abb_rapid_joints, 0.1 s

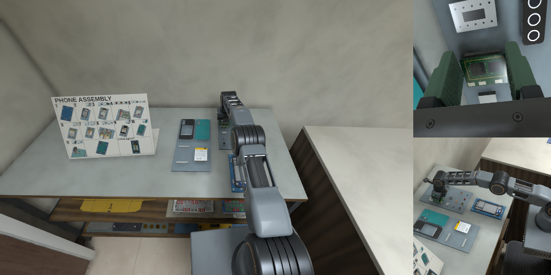R joints 2 73 34 -1 61 6, 741 -25 39, 21 -2 -98, -12 -99 0, 47. Torso joints 513. Base. Head -6 47. Camera 20 158 691, 68 -7 -73, -11 -99 0
MoveAbsJ [1.8,72.6,34.4,-1.1,60.9,5.5], vmax, fine, tool0;
g_MoveTo 47.1;
Set_torso [513.2];
Set_base [0.0,0.0,0.0];
Set_head [-6.1,46.9];

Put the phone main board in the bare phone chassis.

MoveAbsJ [2.1,63.2,49.3,-1.7,56.0,5.5], vmax, fine, tool0;
g_MoveTo 44.3;
